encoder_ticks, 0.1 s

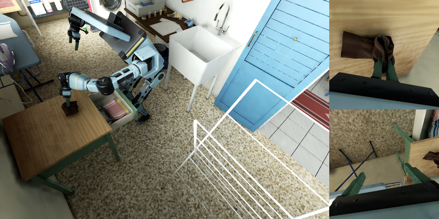R joints 116 76 -52 140 90 -100 62, 406 -316 962, 41 0 -91, 0 100 0, 110. L joints 119 9 -93 70 57 -94 45, 664 99 789, 36 37 -86, 20 87 46, 12. Torso joints 293. Base. Camera 645 1052 1806, -43 -40 -81, -77 62 10
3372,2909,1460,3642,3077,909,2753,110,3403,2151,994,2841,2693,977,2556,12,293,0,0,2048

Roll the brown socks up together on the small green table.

3372,2910,1460,3642,3077,910,2752,110,3402,2112,961,2824,2660,958,2558,8,293,0,0,2048
